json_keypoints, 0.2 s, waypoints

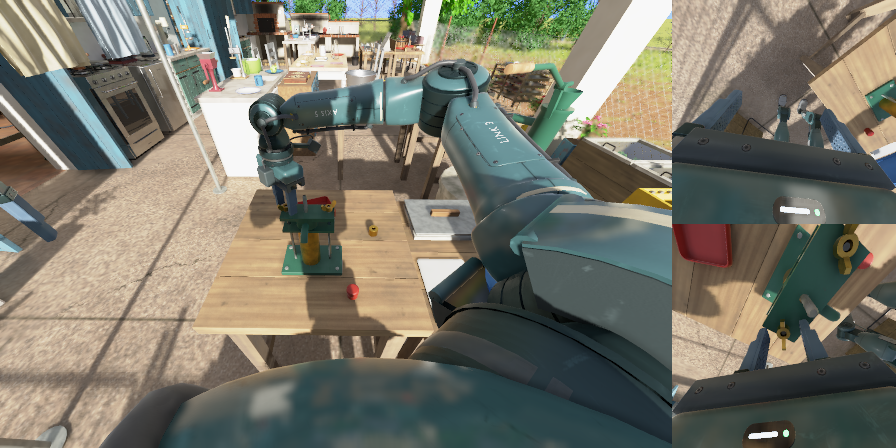R 522 -198 224, 1 1 -100, -99 -16 -1, 42. L 541 232 329, 0 0 -100, 0 -100 0, 110. Base. Head -35 43. Camera 97 -48 569, 59 -42 -69, -58 -82 0
{"right": {"points": [521.1, -199.2, 344.3, 552.8, -193.0, 224.6, 491.3, -202.9, 224.0]}, "left": {"points": [540.8, 232.1, 449.3, 540.8, 167.1, 329.3, 540.7, 297.1, 329.3]}, "base": [0.0, 0.0, 0.000], "head": [-0.615, 0.757]}

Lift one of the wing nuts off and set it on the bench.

{"right": {"points": [521.5, -197.9, 344.3, 532.0, -195.8, 224.4, 511.9, -199.1, 224.3]}, "left": {"points": [540.9, 232.2, 449.2, 540.9, 167.2, 329.3, 540.8, 297.2, 329.2]}, "base": [0.2, -0.2, 0.001]}
